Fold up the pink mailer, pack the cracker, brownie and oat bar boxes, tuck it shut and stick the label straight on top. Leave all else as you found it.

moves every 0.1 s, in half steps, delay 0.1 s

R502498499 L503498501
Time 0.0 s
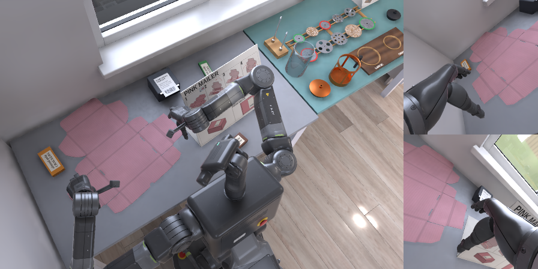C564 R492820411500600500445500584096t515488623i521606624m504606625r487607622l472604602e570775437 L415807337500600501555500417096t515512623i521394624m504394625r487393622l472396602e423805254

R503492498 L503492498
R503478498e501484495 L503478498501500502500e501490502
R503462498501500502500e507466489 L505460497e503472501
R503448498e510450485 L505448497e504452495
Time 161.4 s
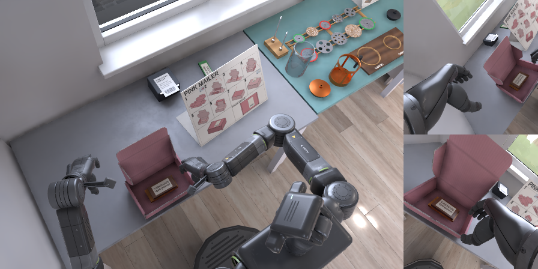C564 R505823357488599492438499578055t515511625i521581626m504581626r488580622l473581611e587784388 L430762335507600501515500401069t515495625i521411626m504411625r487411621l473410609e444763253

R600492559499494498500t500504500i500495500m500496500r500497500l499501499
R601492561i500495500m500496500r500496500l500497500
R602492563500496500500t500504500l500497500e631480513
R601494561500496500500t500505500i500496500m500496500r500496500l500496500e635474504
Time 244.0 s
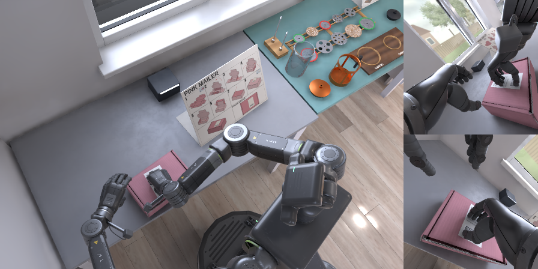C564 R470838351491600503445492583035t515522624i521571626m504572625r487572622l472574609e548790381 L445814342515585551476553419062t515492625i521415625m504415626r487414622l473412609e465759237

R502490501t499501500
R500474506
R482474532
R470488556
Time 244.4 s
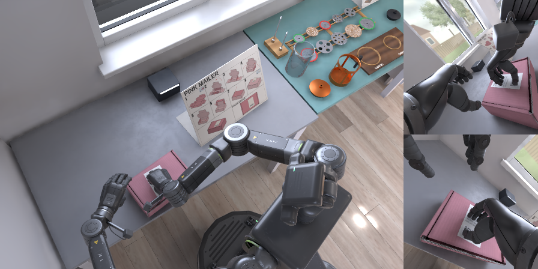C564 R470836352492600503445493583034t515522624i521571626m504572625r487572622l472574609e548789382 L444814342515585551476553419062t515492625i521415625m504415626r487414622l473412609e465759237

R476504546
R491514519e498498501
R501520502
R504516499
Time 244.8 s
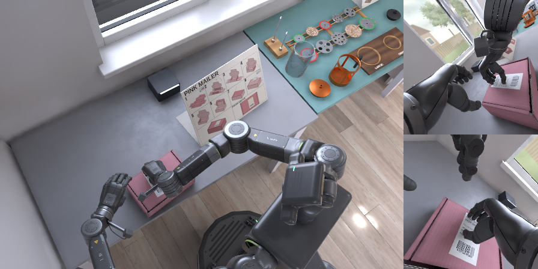C564 R465837360492600503445493583034t515523624i521571626m504572625r487572622l472574609e548788383 L445814343515585551476553419062t515492625i521415625m504415626r487414622l473412609e465759237

R504510499
R504506501t501499500
R502490501
R508474506t501498501
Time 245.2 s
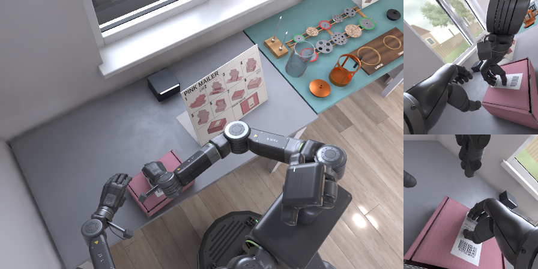C564 R465838359491600503445493583033t515524624i521571626m504572625r487572622l472574609e548788383 L445814342515585551476553419062t515492625i521415625m504415626r487414622l473412609e465759237

R535474521
R564490536
R557508531
R525516516e515506516
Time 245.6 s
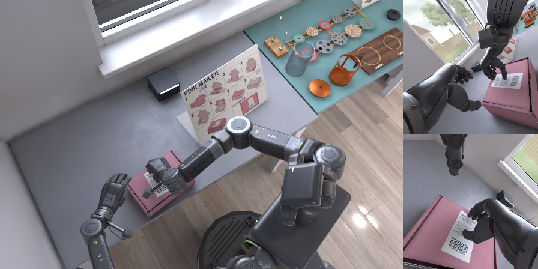C564 R471835363491600504445492583035t515522625i521571626m504572625r487572622l472574609e552788390 L444814342515585551476553419062t515492625i521415625m504415626r487414622l473412609e465759237

R504520501e499502496
R499518498
hold
R504508501t501500500
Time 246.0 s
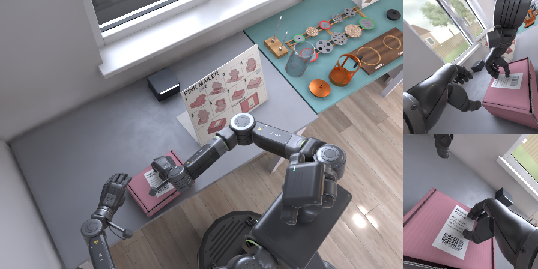C564 R473838365491600503445492583034t514523625i521571626m504572625r487572622l472574609e554789392 L445814342515585551476553419062t515492625i521415625m504415626r487414622l473412609e465759237

R502490501t501499500
R502474501
R500470500
hold
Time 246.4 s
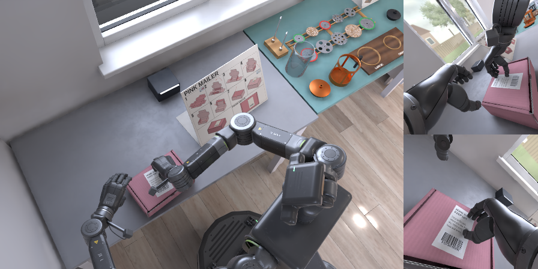C564 R474836365492600503445493583034t515523624i521571626m504572625r487572622l472574609e554789392 L444814342515585551476553419062t515492625i521415625m504415626r487414622l473412609e465759237

hold
hold
hold
R513482502t500497500i500502500m500502500r500502500l500502500
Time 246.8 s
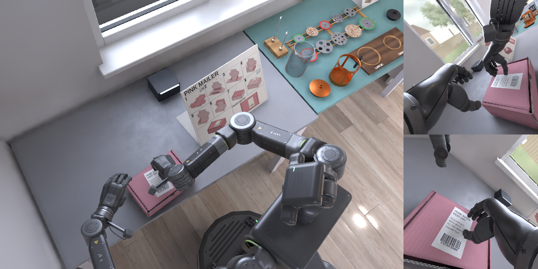C564 R474834365492600503445492583034t515522624i521571626m504572625r487572622l472574609e554788392 L445814342515585551476553419062t515492625i521415625m504415626r487414622l473412609e465759237

R526466505
R539458505501496502500t500495500i500505500m500504500r500505500l500505500
R547462503501492502500t500498500i500502500m500502500r500502500l500502500
R555466503501486504500t500495500i500505500m500505500r500505500l500505500e533486542
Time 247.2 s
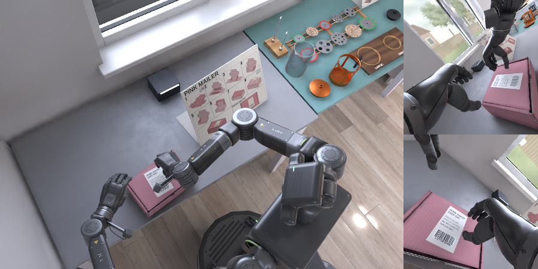C564 R479828366491600504444492582041t515519624i521575626m504575625r487576622l472578609e556787396 L445814342515585551476553419062t515492625i521415625m504415626r487414622l473412609e465759237

R561468503501482504500t500498500i500502500m500502500r500502500l500501500
R573468502499478504500t500494500i500506500m500506500r500506500l500506500
R581468500499478504500t500498500i500502500m500502500r500502500l500501500
R591470499501478504500t500494500i500506500m500506500r500506500l500506500
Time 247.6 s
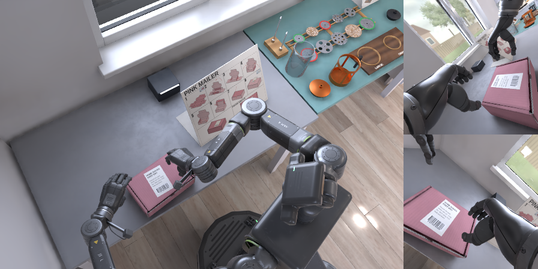C564 R492822366487599502434489574050t515514624i521580626m504580625r487580622l472583610e564784406 L445814342515585551476553419062t515492625i521415625m504415626r487414622l473412609e465759237

R599472498501478504500t500498500i500501500m500501500r500502500l500501500e564490550
R606476499501478504500t501494500i500506500m500506500r500506500l501504500e570490548
R601480498499482504500e570492540
R568486497501488502500l500502500
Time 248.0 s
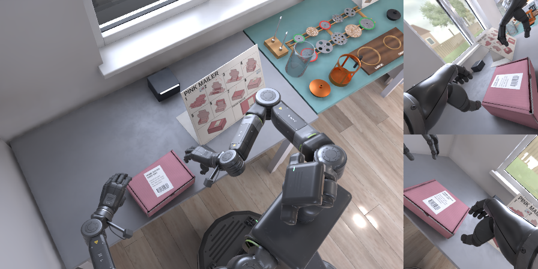C564 R511816366483599501424486563060t515509624i521584626m504584625r487585622l473587610e578783416 L445814342515585551476553419062t515492625i521415625m504415626r487414622l473412609e465759237

R529494498t500498500l499502500
R504500499
hold
hold
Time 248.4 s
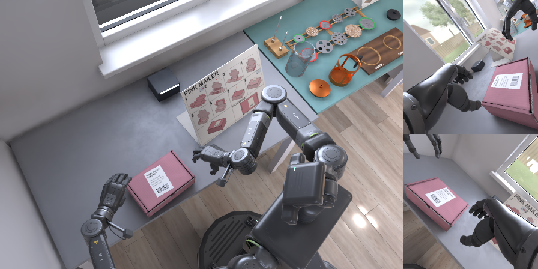C564 R517816365483598501422486560065t515507624i521587626m504587625r487587622l472589609e583782419 L445814342515585551476553419062t515492625i521415625m504415626r487414622l473412609e465759237

hold
hold
R504498501
hold
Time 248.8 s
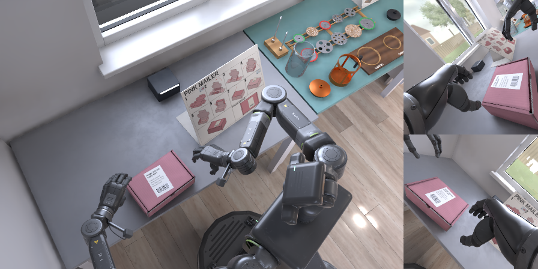C564 R517816366483598501422486560065t515507625i521587626m504587625r487587622l472588609e583782419 L445814342515585551476553419062t515492625i521415625m504415626r487414622l473412609e465759237

R502498501
hold
hold
hold
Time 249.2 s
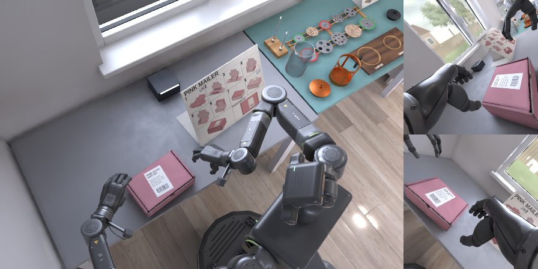C564 R517816366483598501422486560065t515507625i521587626m504587625r487587622l472588610e584782419 L445814342515585551476553419062t515492625i521415625m504415626r487414622l473412609e465759237

hold
hold
hold
hold
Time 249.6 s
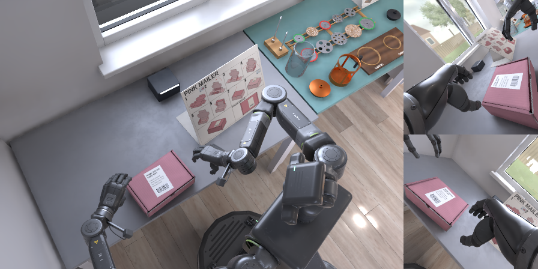C564 R517815366483598501422486560065t515507625i521587626m504587625r487587622l472588609e584782419 L445814342515585551476553419062t515492625i521415625m504415626r487414622l473412609e465759237

done
